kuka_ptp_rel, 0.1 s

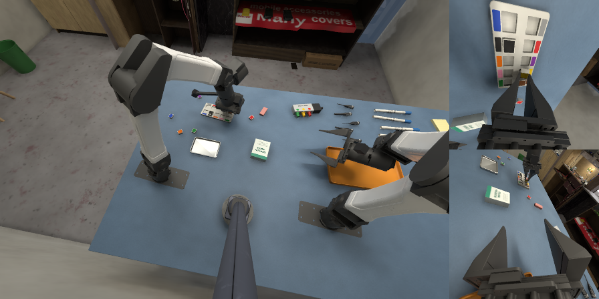R joints -25 -2 145 46 21 39, 272 -211 910, 34 87 -35, 78 -6 62, 75. L joints 30 12 115 36 89 -69, 398 153 830, 26 -16 -95, 95 -12 28, 15. Camera -98 17 1426, 45 12 -88, 26 -97 0

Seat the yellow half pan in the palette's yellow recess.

L: PTP_REL {A1 0.41, A2 -0.03, A3 0.20, A4 -0.23, A5 0.12, A6 0.43}
L: GRIP(13.7)
